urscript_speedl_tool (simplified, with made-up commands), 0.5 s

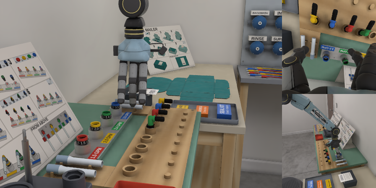R -21 289 1025, 0 100 -1, -5 -1 -100, 129, tips 0 -78 176, 30 123 158, 0 74 178, -30 125 157. Camera 375, 0 28 96, 100 0 0

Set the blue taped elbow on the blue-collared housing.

speedl(in_tool([0.043, 0.007, -0.004, -0.02, 0.00, -0.67]), a=5)
rq_move(92)
set_thumb([0.000, 0.020, 0.002])
set_index([0.000, 0.000, 0.000])
set_middle([0.000, -0.035, 0.001])
set_ring([0.000, 0.000, 0.000])
